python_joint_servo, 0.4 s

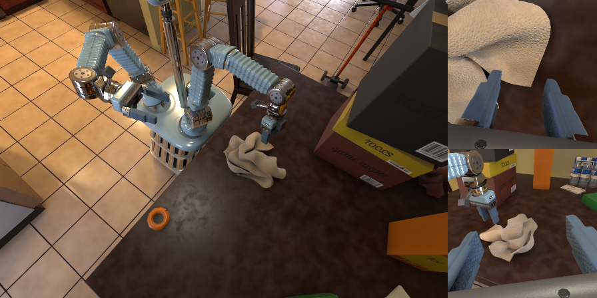R joints -61 28 -17 73 72 69 88, 299 278 284, -39 91 -16, 89 41 18, 94. L joints 67 -25 -21 97 -2 77 -8, 30 573 67, 13 14 -98, -98 14 -11, 47. Torso joints 255. Camera 514 657 795, -39 -24 -89, -60 80 5
right.servo_j([-1.069, 0.493, -0.294, 1.266, 1.259, 1.198, 1.536])
right.gripper.move(0.094)
left.servo_j([1.173, -0.434, -0.374, 1.699, -0.036, 1.351, -0.145])
left.gripper.move(0.047)
torso.move(0.255)

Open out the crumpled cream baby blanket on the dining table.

left.servo_j([1.153, -0.414, -0.420, 1.807, -0.032, 1.224, -0.191])
